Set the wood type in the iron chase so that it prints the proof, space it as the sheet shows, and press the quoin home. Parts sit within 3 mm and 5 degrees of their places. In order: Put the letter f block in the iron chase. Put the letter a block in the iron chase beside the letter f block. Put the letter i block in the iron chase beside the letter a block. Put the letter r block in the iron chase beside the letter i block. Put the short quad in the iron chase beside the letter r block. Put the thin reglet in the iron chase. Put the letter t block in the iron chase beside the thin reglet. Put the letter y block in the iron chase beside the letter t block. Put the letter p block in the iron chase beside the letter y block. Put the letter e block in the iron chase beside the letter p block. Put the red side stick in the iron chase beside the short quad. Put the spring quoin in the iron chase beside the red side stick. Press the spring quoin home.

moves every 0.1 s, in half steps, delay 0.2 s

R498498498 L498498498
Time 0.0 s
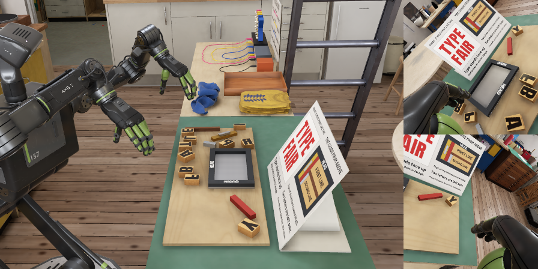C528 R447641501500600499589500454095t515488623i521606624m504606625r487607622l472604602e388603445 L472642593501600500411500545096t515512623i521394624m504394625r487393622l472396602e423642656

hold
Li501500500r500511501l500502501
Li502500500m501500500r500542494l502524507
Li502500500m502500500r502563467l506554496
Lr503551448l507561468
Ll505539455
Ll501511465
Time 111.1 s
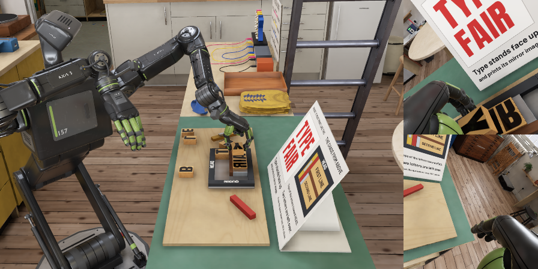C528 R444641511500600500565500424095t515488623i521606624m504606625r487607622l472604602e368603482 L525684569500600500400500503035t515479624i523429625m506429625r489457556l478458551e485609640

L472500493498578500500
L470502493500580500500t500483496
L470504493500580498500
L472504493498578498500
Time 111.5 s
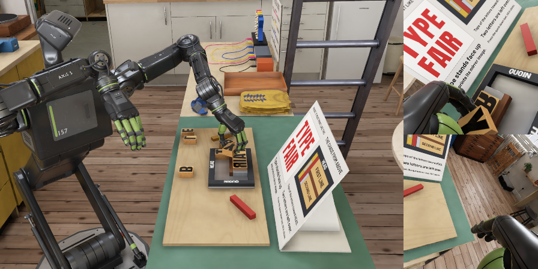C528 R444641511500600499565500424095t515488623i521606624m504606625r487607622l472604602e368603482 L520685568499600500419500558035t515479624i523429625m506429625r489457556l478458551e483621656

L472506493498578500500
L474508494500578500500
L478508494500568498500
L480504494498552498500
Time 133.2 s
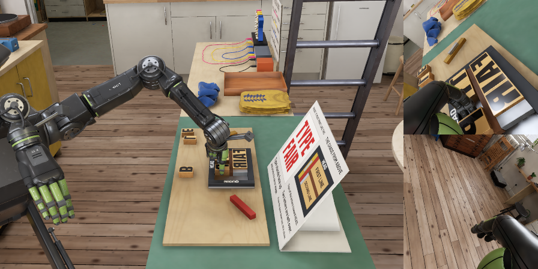C528 R414641436500600499565500424095t515488623i521606624m504606625r487607622l472604602e338603407 L511696555500600500496500400031t515477624i523431625m506431625r490457556l478458551e456614570

Lt500501500i500499500m500499500
Lt500503500i500497500m500497500
Lt500503500i500497500m500497500
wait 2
Lm500497500
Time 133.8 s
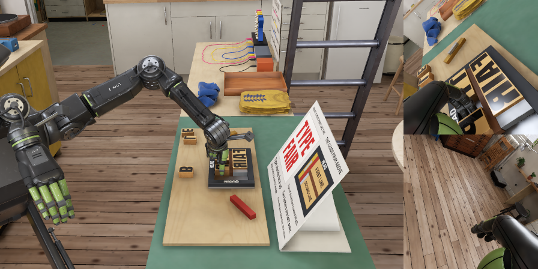C528 R414641436500600499565500424095t515488623i521606624m504606625r487607622l472604602e338603407 L511696554500600500496500400036t515480624i524428625m506429625r490457556l478458551e456614570

hold
L496492500514500499500
L494486495534502499500m500496501
L495486493540502500500
L497488494536502499500m500500501
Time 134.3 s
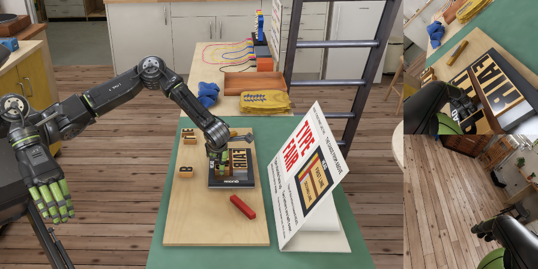C528 R414641436500600499565500424095t515488623i521606624m504606625r487607622l472604602e338603407 L511696555501600508497508400039t515481624i524427625m506427625r490457556l478458551e456613567

L495492506522500498500m500501500r500501502l500501501
L496496516508500499500
L496498524
L498498524r500501502l501500502
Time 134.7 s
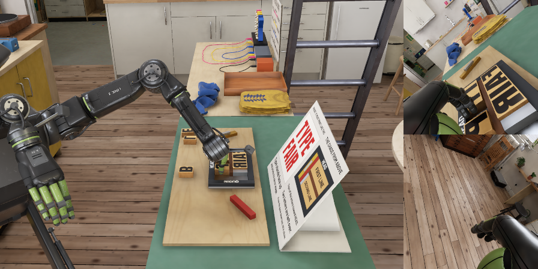C528 R414641436499600500565500424095t515488623i521606624m504606625r487607622l472604602e338603407 L511694555501595530496530405039t515481624i524427625m506426626r490458557l478459551e460612554

L498496522
L498496518r500500502
L498496516l500500502
L499498512r500500501
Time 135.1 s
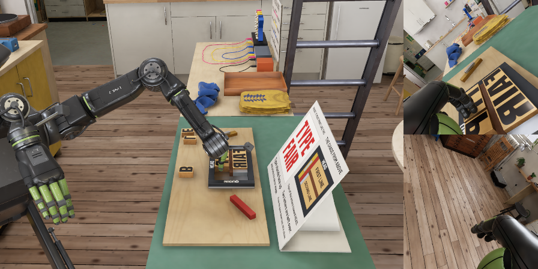C528 R414641436500600499565500424095t515488623i521606624m504606625r487607622l472604602e338603407 L511694560501595530496530405039t515481624i524427625m506426625r490459559l478459553e459612558

L498498502t500499500l500501501
L497496492
L497480486t500497500
L499460486r500500501l500500501
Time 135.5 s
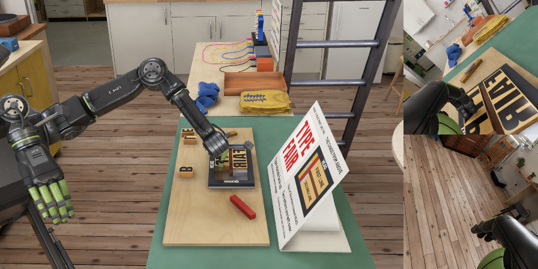C528 R414641436500600499565500424095t515488623i521606624m504606625r487607622l472604602e338603407 L511694561501595530496530405040t515482624i524427625m506426625r490459560l478460555e458612559

L499464490t500499500i500499500r500500502l500500502
Ll501501503
Lr500500502
Lr500500502l500500502
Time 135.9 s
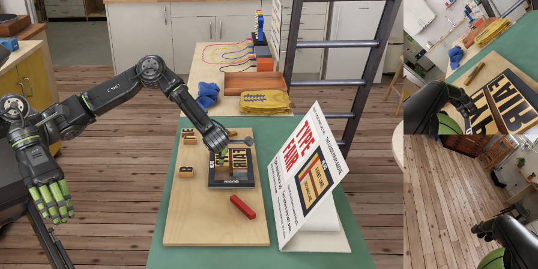C528 R414641436500600499565500424095t515488623i521606624m504606625r487607622l472604602e338603407 L511688559501595530496530405038t515480624i524427625m506426625r490459561l478460556e458609558

L496496502l500500502
L488490523494500499500r499500502
L477486550488498501500e472488566
L465484575484498500500r500500502e457470572
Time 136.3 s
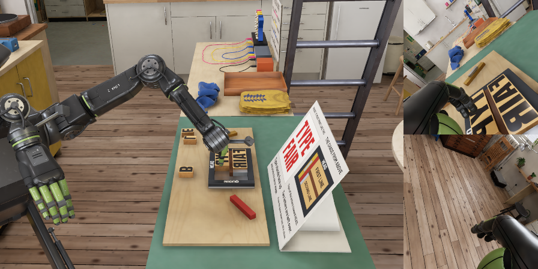C528 R414641436499600499565500424095t515488623i521606624m504606625r487607622l472604602e338603407 L511688560501596530496530405039t515480624i524426625m506426625r490459564l478461559e458609558

L457482590482498502500r500501501e442452565
L454482598480496502500r500501501e434454564
L452484602482496504500e434464562
L452490606485496507500e439472552
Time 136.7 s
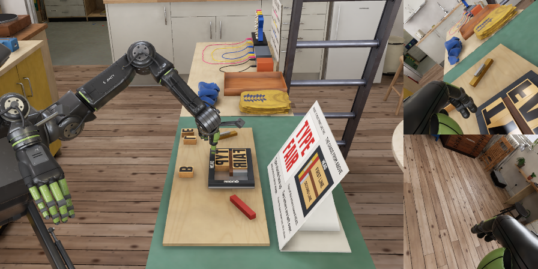C528 R414641436500600499565500424095t515488623i521606624m504606625r487607622l472604602e338603407 L504685577500599517497517401039t515480624i524426625m506426625r490460566l479461560e448603573

L452494606487496509500e444480543
L454498606489496509500e452488536
L454502604491496511500
L454506602495496512500
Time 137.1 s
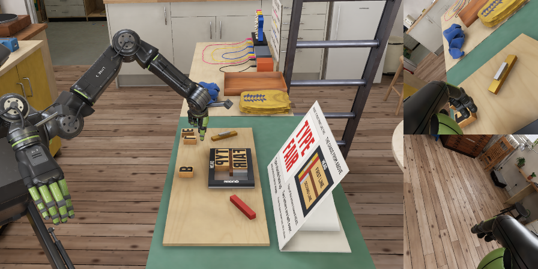C528 R414641436500600500565500424095t515488623i521606624m504606625r487607622l472604602e338603407 L493684599494600504499504400039t515480624i524426625m506426625r490460566l478461560e434596585

L456510602497496514500
L461510589499496512500
L469510571501498510500
L480506542
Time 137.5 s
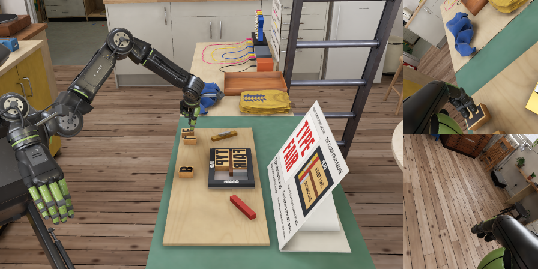C528 R414641436500600499565500424095t515488623i521606624m504606625r487607622l472604602e338603407 L484687622485599499502499400039t515480624i524426625m506426625r490460566l478461560e427596592

L491502513502500504500
L498496500
L500496498
hold
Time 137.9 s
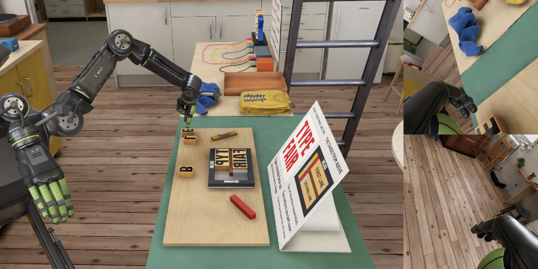C528 R414641437500600499565500424095t515488623i521606624m504606625r487607622l472604602e338603407 L480688630480598499502499400039t515480624i524426625m506426625r490460566l478461560e426598594

L496510498
L492524495
L490530495500500498500
L494530497
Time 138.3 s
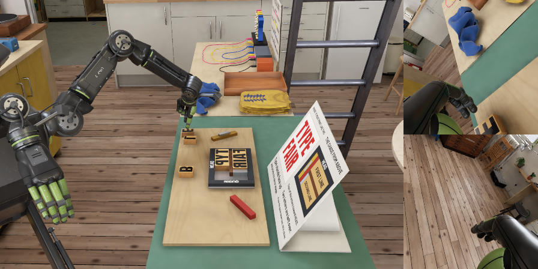C528 R414641436500600499565500424095t515488623i521606624m504606625r487607622l472604602e338603407 L480690629480598499502500400039t515480624i524426625m506426625r490460566l478461560e427598594

L496528498
L498526498
L498516498
L498504500
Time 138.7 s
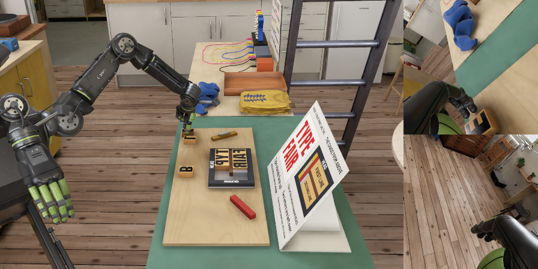C528 R414641436500600499565500424095t515488623i521606624m504606625r487607622l472604602e338603407 L479697629481598499502500400039t515480624i524426625m506426625r490460566l478461560e428601594

L498498500
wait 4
L500496498
hold
hold
L498498498t500498500i500502500m500503500
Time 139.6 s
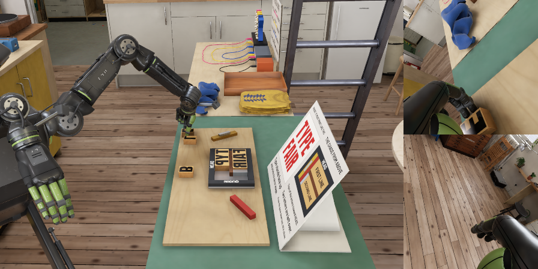C528 R414641436500600499565500424095t515488623i521606624m504606625r487607622l472604602e338603407 L479698629481598499502500400039t515480624i524426625m506426625r490460566l478461560e429602595

Lt500495500i500505500m500505500
Lm500505500
Lt500495500i500505500m500505500
Lt500501500i500505500m500502500
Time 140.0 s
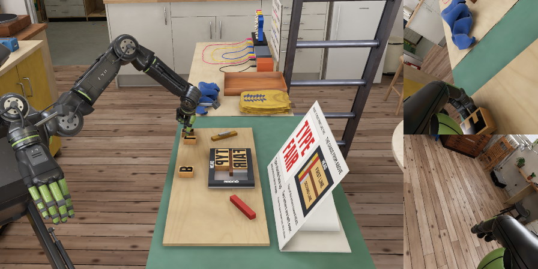C528 R414641436500600499565500424095t515488623i521606624m504606625r487607622l472604602e338603407 L479699629481598499502500400032t515477624i524429625m506430625r490460566l478461560e429602594

Lt500499500i501500500
Lt500492498i500502499m500504498r500500499l500500499
Lt501484496i499504498m500506497r500500497l501500497
Lt502481495i499508498m500508497
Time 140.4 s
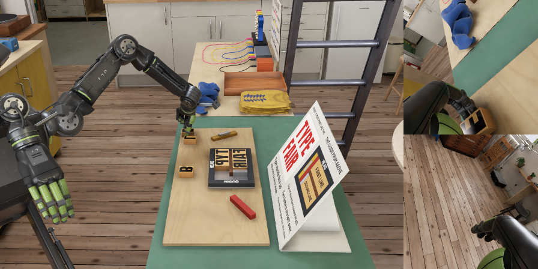C528 R414641436500600499565500424095t515488623i521606624m504606625r487607622l472604602e338603407 L479698629481598499502500400030t515477625i524432625m506432626r490460566l478461560e429602594

Lr500500497l501499497
Lt501484496r500500497l501499497
hold
Lr500500497l500500498
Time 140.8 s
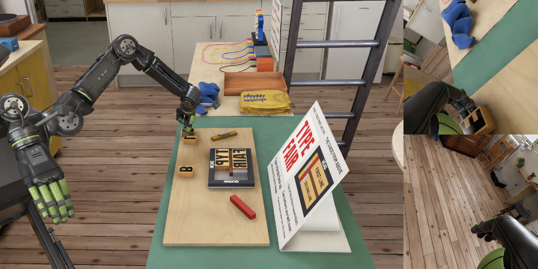C528 R414641436500600499565500424095t515488623i521606624m504606625r487607622l472604602e338603407 L479699629481598499502500400027t515474624i524432625m506432625r490460562l479461556e429602594

hold
L500476498r500499497l500500498
L500448498500502500500
L504438482498520498500
L512444459492544495500r500499498l500499499
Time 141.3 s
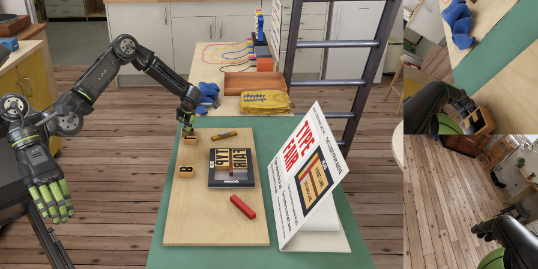C528 R414641437500600499565500424095t515488623i521606624m504606625r487607622l472604602e338603407 L479697629481598499502500400027t515474624i524432625m506432625r490460559l479460553e429601594

L520460440489562493500
L523476430487574491500
L525486428489580489500r500498499l500499499
L525486428489580489500
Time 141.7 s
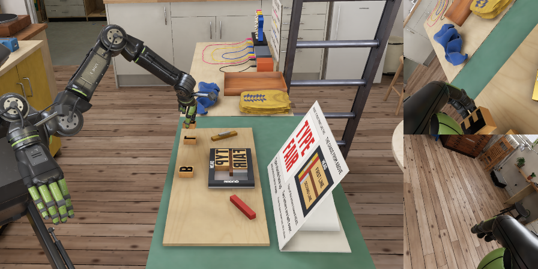C528 R414641436500600499565500424095t515488623i521606624m504606625r487607622l472604602e338603407 L482686622484599500473496404027t515474624i524432625m506432625r490459557l478459552e419593594

L525488426489580489500
L525490426491580489500
L525494428493580489500
L525496428495582487500
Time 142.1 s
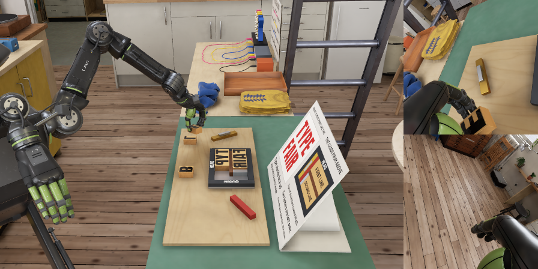C528 R414641436500600499565500424095t515488623i521606624m504606625r487607622l472604602e338603407 L488683606491600500423493437027t515474624i524432625m506432625r490457556l478458551e408592599

L525498426497582488500
L525500426499582490500
L525502426501580490500
L525504426501582488500
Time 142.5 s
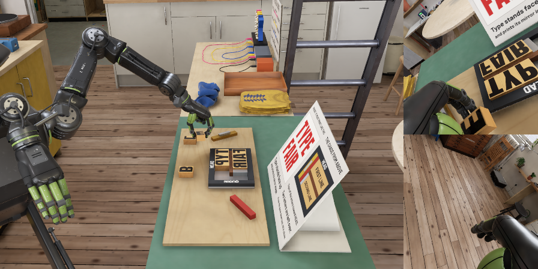C528 R414641437500600499565500424095t515488623i521606624m504606625r487607622l472604602e338603407 L494683588500600500400500501027t515474624i524432625m506432625r490457556l478458551e404604608

L525504428503582488500
L525504426505582488500
L525506426507582491500
L525508426509582489500
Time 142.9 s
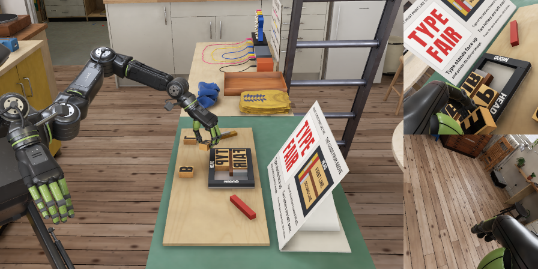C528 R414641437500600499565500424095t515488623i521606624m504606625r487607622l472604602e338603407 L499684575506600499414506551027t515474624i524432625m506432625r490457556l478458551e408620614

L525510426511582489500
L525510428511580489500
L522508436511572491500
L517508445509560491500
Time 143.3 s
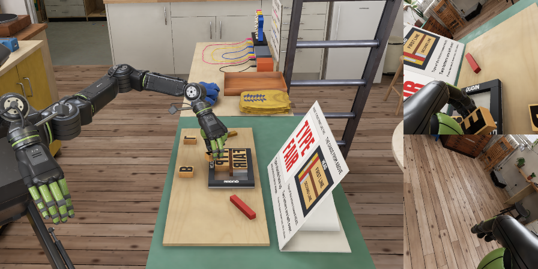C528 R414641437500600499565500424095t515488623i521606624m504606625r487607622l472604602e338603407 L505686559513599500461506592027t515474624i524432625m506432625r490457556l478458551e423634610

L509504465507538495500
L501500486
hold
hold
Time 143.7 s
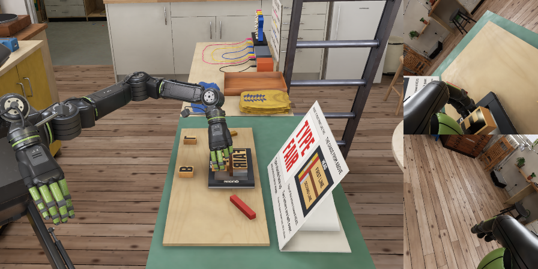C528 R414641436500600499565500424095t515488623i521606624m504606625r487607622l472604602e338603407 L510688547518598499504500600027t515474624i524432625m506432625r490457556l478458551e437638601

hold
hold
L500498500
L502502502500500504500
L504506504501498510500
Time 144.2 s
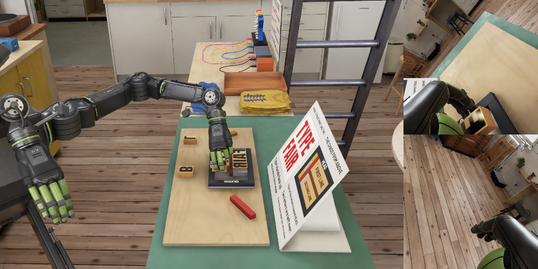C528 R414641436500600499565500424095t515488623i521606624m504606625r487607622l472604602e338603407 L510688547518598499505500600027t515474624i524432625m506432625r490457556l478458551e438638601

L504506504503498512500
L504506504501498510500
L502506504501498508500
L500508502
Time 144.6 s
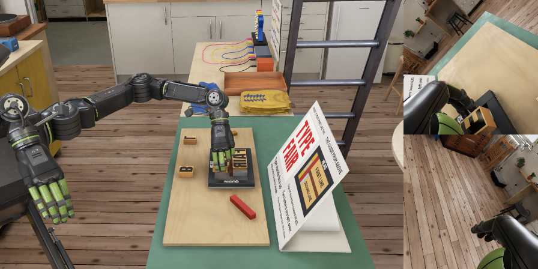C528 R414641436500600499565500424095t515488623i521606624m504606625r487607622l472604602e338603407 L510690548512599500504499600027t515474624i524432625m506432625r490457556l478458551e440639599

L500508500502500502500
L500508500500500502500
L504504500
L506502499
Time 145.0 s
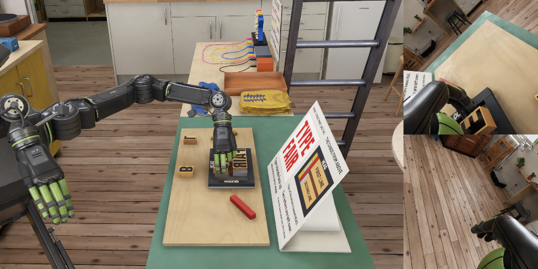C528 R414641436500600499565500424095t515488623i521606624m504606625r487607622l472604602e338603407 L511692548508600501503499600027t515474624i524432625m506432625r490457556l478458551e442639597

L508500499
L506500499500500498500
L502502500501500492500
L498508500501500488500
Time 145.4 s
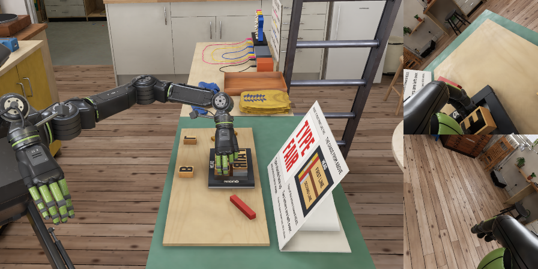C528 R414641436500600499565500424095t515488623i521606624m504606625r487607622l472604602e338603407 L512693548507600501503499600027t515474624i524432625m506432625r490457556l478458551e443639596

L496510502499498488500
L496512500499498488500
L496510500499500490500
L496508500501500492500
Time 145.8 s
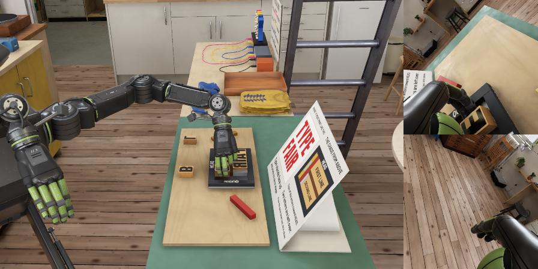C528 R414641436500600499565500424095t515488623i521606624m504606625r487607622l472604602e338603407 L512695548514599501503499600027t516474624i524432625m506432625r490457556l478458551e441639598

L496504500500500496500
hold
hold
Lt500487497i499506499m500506498
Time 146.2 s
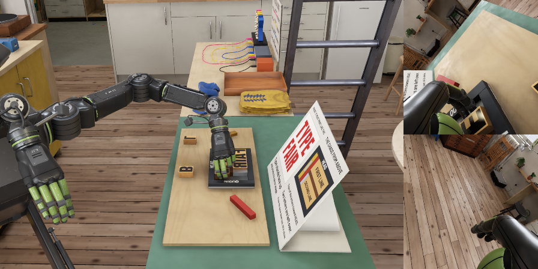C528 R414641436500600499565500424095t515488623i521606624m504606625r487607622l472604602e338603407 L512697548519598501502499600027t516474624i524432625m506432625r490457556l478458551e439638600

Lt500495499i500502499m500502499
Lt500501500i500499500m500499500
Lt500503500i500497500m500497500
hold
hold
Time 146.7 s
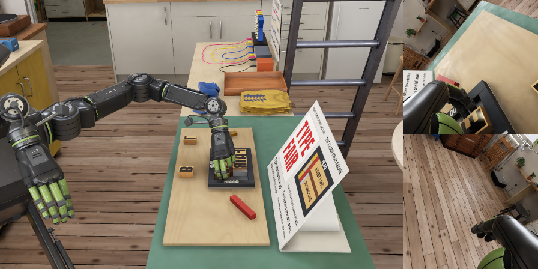C528 R414641436500600499565500424095t515488623i521606624m504606625r487607622l472604602e338603407 L512697548519598500503499600030t515476624i524431625m506431625r490457556l478458551e439638600

L498498500
Lt500502500
L498498500502500500500
L494492495518502500500
L493484491538504498500t500503500
L493482489544502498500t500502500r500501502l500501501
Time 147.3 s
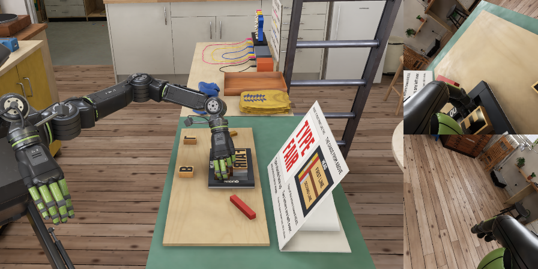C528 R414641436500600499565500424095t515488623i521606624m504606625r487607622l472604602e338603407 L512697548519598501503499600032t516476624i524429625m507429625r490457556l478458551e439638600

L495486493540500498500t500501500m500499500r500502504l500501504
L495494506524500498500t500499500r500501503l500501503
L496500516i500499500r500501506l501501505
L498500522l501501504
